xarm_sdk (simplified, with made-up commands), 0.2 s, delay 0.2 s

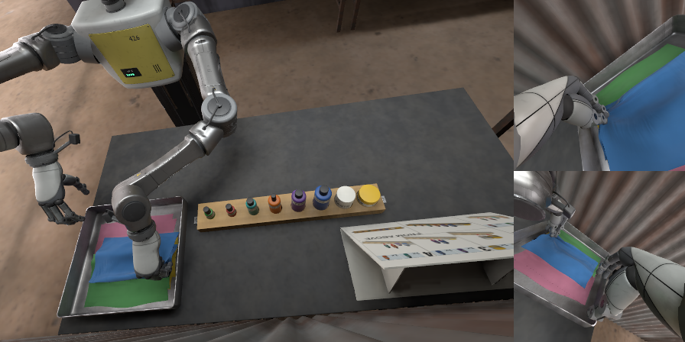R 668 -108 148, 4 0 -100, 100 -1 4, 69, tips 12 8 134, 25 93 135, 7 93 135, -11 94 132. L 838 98 41, -4 0 -100, -100 1 4, 0, tips 17 -45 135, 26 -52 135, 6 -55 137, -11 -51 131. Base. Camera 983 454 759, -50 -7 -86, 8 99 -12
right.set_servo_cartesian([668.1, -108.3, 147.6, 177.7, 0.1, 89.6])
right.set_gripper_position(566)
right.move_thumb(11.6, 8.0, 134.1)
right.move_index(25.1, 93.1, 135.3)
right.move_middle(6.9, 93.2, 135.1)
right.move_ring(-11.5, 93.7, 131.7)
left.set_servo_cartesian([837.7, 97.7, 40.9, 177.5, 0.2, -90.3])
left.set_gripper_position(0)
left.move_thumb(17.5, -44.8, 135.4)
left.move_index(26.0, -51.9, 135.0)
left.move_middle(6.2, -55.1, 136.8)
left.move_ring(-11.3, -51.3, 130.9)
base.move(0.0, 0.0, 0.0)

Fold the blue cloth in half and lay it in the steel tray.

right.set_servo_cartesian([668.2, -108.3, 147.6, 177.7, 0.1, 89.6])
right.set_gripper_position(569)
right.move_thumb(11.2, 7.7, 133.3)
right.move_index(25.1, 92.5, 135.3)
right.move_middle(6.9, 93.4, 135.1)
right.move_ring(-11.4, 93.1, 131.7)
left.set_servo_cartesian([853.4, 97.6, 39.9, 179.2, 0.4, -90.3])
left.move_thumb(20.1, -65.8, 127.8)
left.move_index(21.6, -41.9, 131.0)
left.move_middle(6.0, -47.2, 132.4)
left.move_ring(-11.3, -51.1, 130.8)
base.move(0.0, -0.1, 0.0)
